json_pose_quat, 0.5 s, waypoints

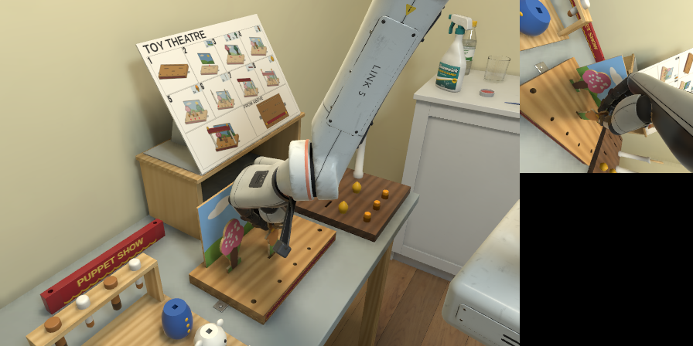R 549 146 97, 17 -52 -84, 96 26 3, 0, tips 21 55 176, 34 77 178, 9 75 178, -14 61 79, -31 59 72. Base. Camera 73 630 610, 62 -60 -50, -70 -71 -2
{"arm": {"position": [0.549, 0.146, 0.097], "rotation": [0.235, 0.584, 0.759, -0.163], "gripper": 0.000, "thumb": [0.021, 0.055, 0.176], "index": [0.034, 0.077, 0.178], "middle": [0.009, 0.075, 0.178], "ring": [-0.014, 0.061, 0.079], "little": [-0.031, 0.059, 0.072]}, "base": [0.000, 0.000, 0.000]}

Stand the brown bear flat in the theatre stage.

{"arm": {"position": [0.549, 0.146, 0.089], "rotation": [0.233, 0.582, 0.762, -0.163], "thumb": [0.023, 0.072, 0.170], "index": [0.032, 0.069, 0.175], "middle": [0.008, 0.064, 0.172]}}
